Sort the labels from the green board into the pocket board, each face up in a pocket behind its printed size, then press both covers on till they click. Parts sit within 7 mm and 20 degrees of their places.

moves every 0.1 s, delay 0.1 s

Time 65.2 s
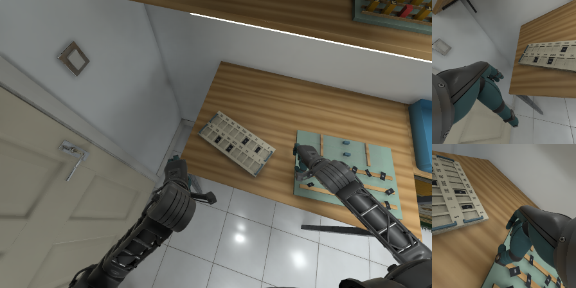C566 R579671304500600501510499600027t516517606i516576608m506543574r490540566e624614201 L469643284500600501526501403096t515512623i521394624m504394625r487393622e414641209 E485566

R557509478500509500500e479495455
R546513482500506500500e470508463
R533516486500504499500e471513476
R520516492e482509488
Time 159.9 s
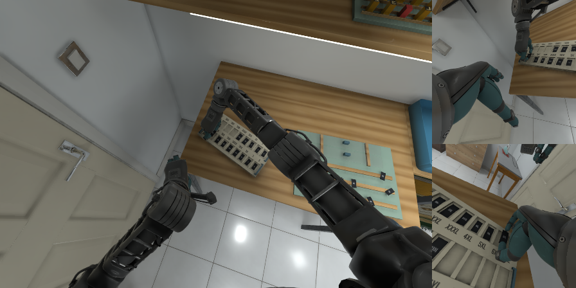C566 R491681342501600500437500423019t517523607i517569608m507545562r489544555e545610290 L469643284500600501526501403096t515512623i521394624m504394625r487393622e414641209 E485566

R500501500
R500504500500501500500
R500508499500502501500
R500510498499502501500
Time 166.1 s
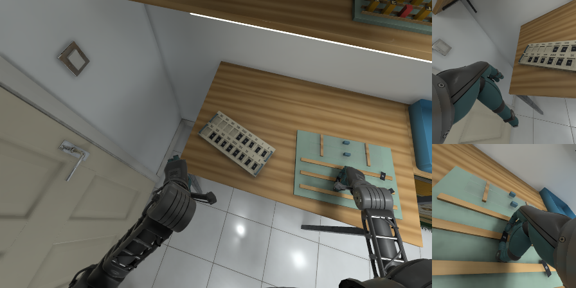C566 R624686288500600499556500583017t517522607i517566608m507543574r490540566e596626179 L469643284500600501526501403096t515512623i521394624m504394625r487393622e414641209 E485566

Ri501495500
Ri500495500
Rt500501499i500499499
Rt500504499i500498498
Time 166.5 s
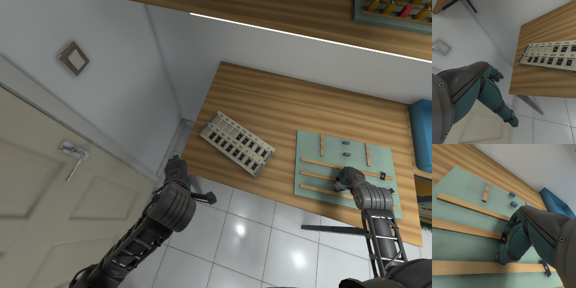C566 R624686288500600499556500583018t517519607i518562608m507543574r490540566e596626179 L469643284500600501526501403096t515512623i521394624m504394625r487393622e414641209 E485566

Rt500506499i501497498m500500497r500500497
Ri501495498
Rm500500497r500500497
Rm500500497r500500497
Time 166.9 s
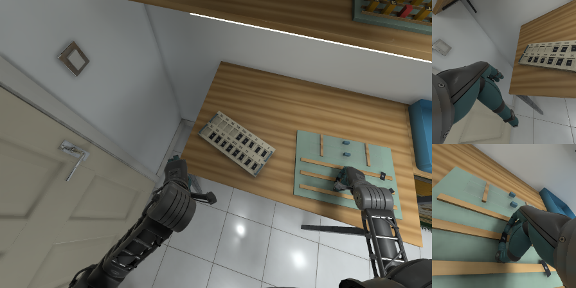C566 R624686288500600500556500583017t517522607i518564608m507543571r490540563e596626179 L469643284500600501526501403096t515512623i521394624m504394625r487393622e414641209 E485566

Rm500500497
Rm500500497r500500497
R500497500
R499491500t499503498m500500497r500501497
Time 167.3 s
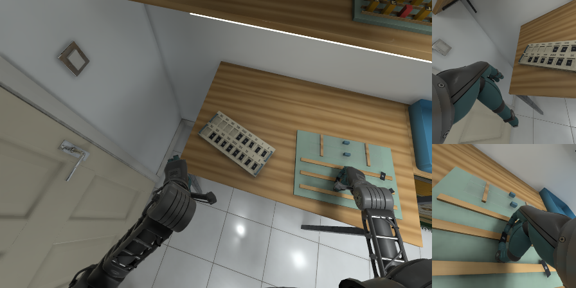C566 R624686288500600499556500583017t517522608i518564609m507543568r490540560e596626179 L469643284500600501526501403096t515512623i521394624m504394625r487393622e414641209 E485566

R495482502500498500500
R489475506500496500500
R476474513500491500500m500501498r500501498
R461477520500485500500
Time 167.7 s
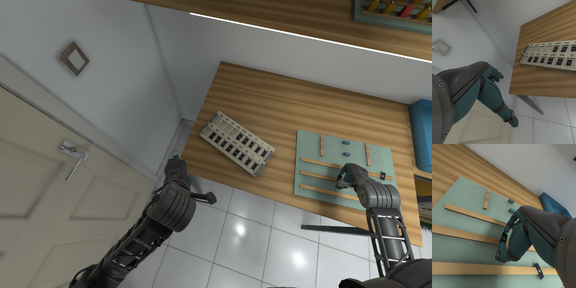C566 R620677290501600500552500585016t517522608i518564609m507543565r490541557e598625179 L469643283500600501526501403096t515512623i521394624m504394625r487393622e414641209 E485566

R449484527500479500500
R443492530500475500500m500501499r500501499e524502528
R440497531500471500500
R440499531500468500500
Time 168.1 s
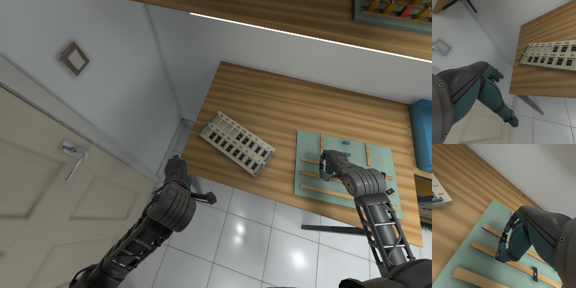C566 R598672302501600499522500598017t517522608i518564609m507545563r490543556e605625187 L469643284500600501526501403096t515512623i521394624m504394625r487393622e414641209 E485566

R443500530500466501500
R445500529500464501500
R449500527500462501500
R453501525500462500500
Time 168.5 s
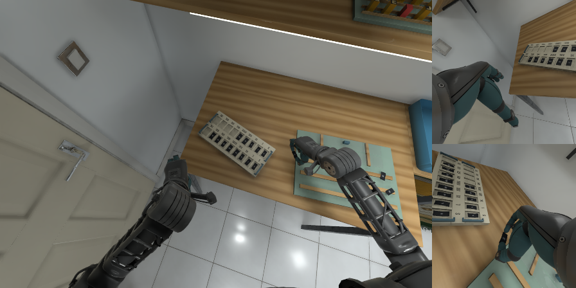C566 R571672316501600500464501593017t517522608i518564609m507545563r490543555e620622214 L469643283500600501526501403096t515512623i521394624m504394625r487393622e414641209 E485566

R458501523500462501500
R460500522500462501500e504489559
R463499522500463501500e493497555
R464500521500463501500e482504551
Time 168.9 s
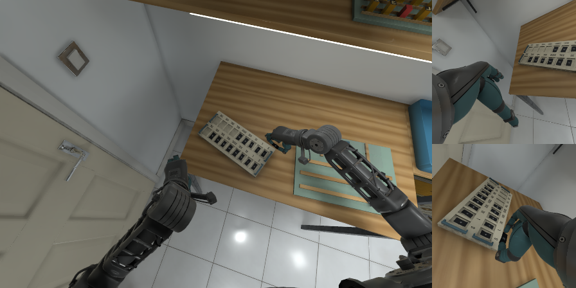C566 R556672325502600500424501565017t517522608i518564609m507545563r490543555e624618233 L469643284500600501526501403096t515512623i521394624m504394625r487393622e414641209 E485566

R466500520500463501500e474508549
R466500519500463501500e467509548
R466500518500462500500e461508547
R467500517500462500500
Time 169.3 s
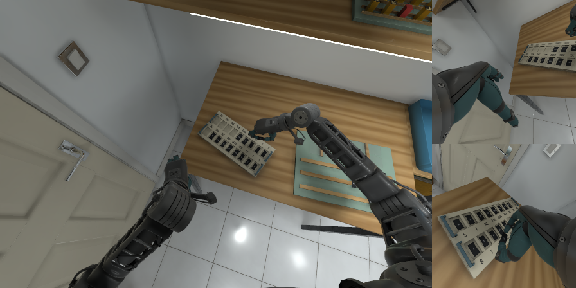C566 R541672333501600500401501515017t517522608i518564609m507545563r490543555e614621254 L469643283499600501526501403096t515512623i521394624m504394625r487393622e414641209 E485566

R468501518501462500500
R469503518501463500500
R471506516500464500500
R473509515500465500500
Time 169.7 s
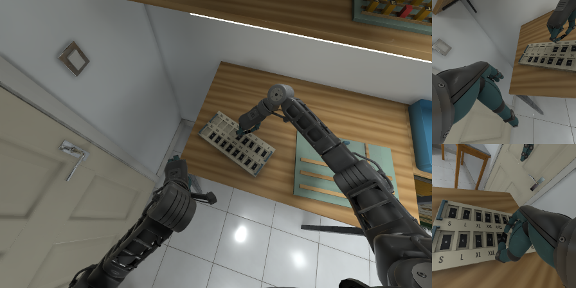C566 R527673340500600500408500461017t517522608i518564609m507545563r490543555e594621274 L469643284499600501526501403096t515512623i521394624m504394625r487393622e414641209 E485566

R477511513500470499500
R481513511501476499500
R487514508501483500500
R493513505500490500500
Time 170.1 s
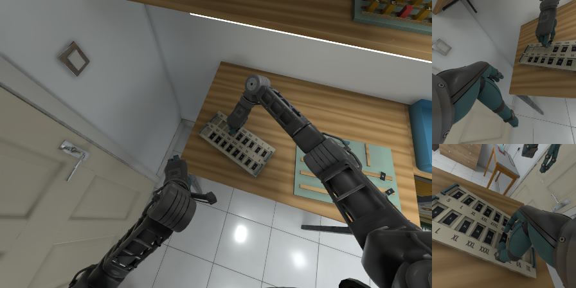C566 R517679346500600500434500425017t517522608i518564609m507545563r490543555e569614289 L469643283499600501526501403096t515512623i521394624m504394625r487393622e414641209 E485566

R498509502
hold
hold
hold
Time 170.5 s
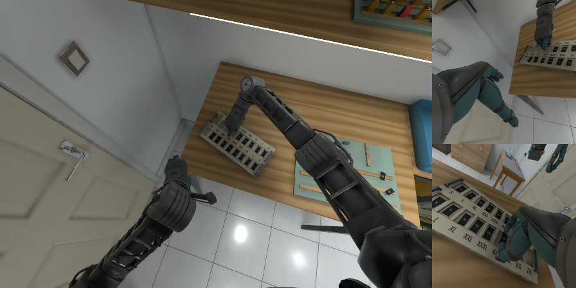C566 R517681346500600500436500423017t517522608i518564609m507545563r490543555e565612290 L469643283500600501526501403096t515512623i521394624m504394625r487393622e414641209 E485566

R498505499500504500500
R496510498500507500500
R497511497500506500500
R499508499
